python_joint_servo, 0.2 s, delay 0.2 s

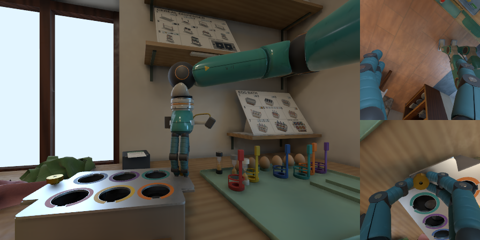R joints 91 93 -74 115 -82 81 101, 430 -347 110, 0 -1 -100, -53 85 0, 20, tips 0 -19 145, 12 19 146, -12 18 146. L joints 124 136 -87 127 -69 104 -71, 246 470 242, 0 0 -100, 0 -100 0, 126, tips 0 75 145, 12 -74 147, -12 -74 147. Torso joints 441. Base. Head -46 0. Camera 167 -65 233, 70 -72 0, -72 -70 0
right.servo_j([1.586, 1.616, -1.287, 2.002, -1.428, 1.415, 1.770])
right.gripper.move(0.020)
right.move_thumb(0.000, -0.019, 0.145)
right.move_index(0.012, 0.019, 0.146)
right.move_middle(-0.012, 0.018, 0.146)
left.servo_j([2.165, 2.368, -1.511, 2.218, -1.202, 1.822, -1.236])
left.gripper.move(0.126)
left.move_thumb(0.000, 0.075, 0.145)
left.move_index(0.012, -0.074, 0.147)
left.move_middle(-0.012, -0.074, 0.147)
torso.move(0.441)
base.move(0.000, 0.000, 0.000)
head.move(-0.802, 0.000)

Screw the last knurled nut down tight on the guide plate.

right.servo_j([1.593, 1.623, -1.294, 2.011, -1.422, 1.413, 2.679])
right.gripper.move(0.006)
right.move_thumb(0.000, -0.013, 0.143)
right.move_index(0.012, 0.016, 0.145)
right.move_middle(-0.012, 0.015, 0.145)
left.servo_j([2.167, 2.371, -1.509, 2.218, -1.201, 1.825, -1.237])
